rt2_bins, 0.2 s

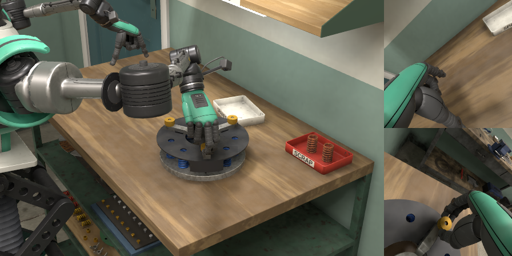R 427 -346 95, -1 0 -100, -21 -98 0, 18, tips 15 30 125, 24 64 126, 6 62 125, -10 43 56, -22 42 51. L 485 155 146, 0 -1 -100, -100 0 0, 72, tips 16 13 123, 15 -106 124, 6 -43 74, -10 -40 66, -22 -39 59. Base. Camera -248 -1308 796, 48 73 -48, 83 -55 0

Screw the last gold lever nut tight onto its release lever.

0 128 128 130 127 127 61 246 128 128 128 128 128 128 128 128 128 128 128 128 128 128 128 128 128 128 128 128 128 63 128 128 128 128 128 128 128 128 128 128 128 128 128 128 128 128 128 128
